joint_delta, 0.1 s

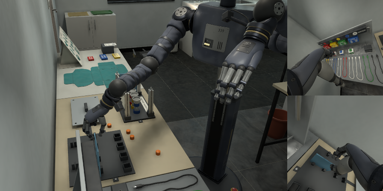R joints 52 0 -29 49 -6 -73 52, 733 -146 983, 0 0 -100, 88 -47 0, 19, tips 15 30 124, 24 64 125, 6 64 125, -10 40 66, -22 40 60. L joints 99 58 -72 92 75 -84 33, 600 331 1324, 0 0 -100, -100 0 0, 96, tips 15 12 123, 21 -106 124, 4 -106 125, -13 -107 122, -28 -104 102. Torso joints 850. Base. Camera 1203 595 1638, -63 -62 -48, -70 71 1

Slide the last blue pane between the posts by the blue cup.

R514486499451491525519499t500500500r500500500l500500499 L500499500500500499501500 B500500500
